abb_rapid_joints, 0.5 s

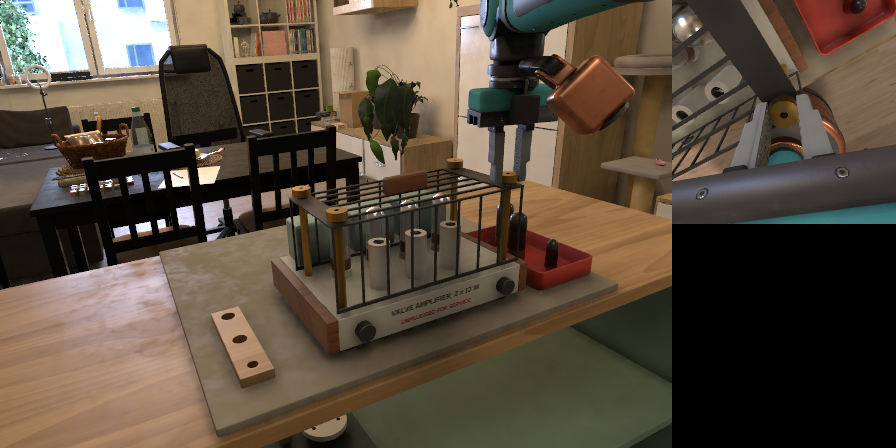R joints 52 1 94 0 86 167, 429 -479 214, 0 0 -100, -64 -77 0, 24. Camera 146 177 399, 65 -67 -35, -73 -68 -6
MoveAbsJ [52.4,0.6,93.6,-0.2,85.5,167.5], vmax, fine, tool0;
g_MoveTo 24.1;

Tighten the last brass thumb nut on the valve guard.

MoveAbsJ [52.5,0.6,93.5,0.1,85.7,114.3], vmax, fine, tool0;
g_MoveTo 34.1;
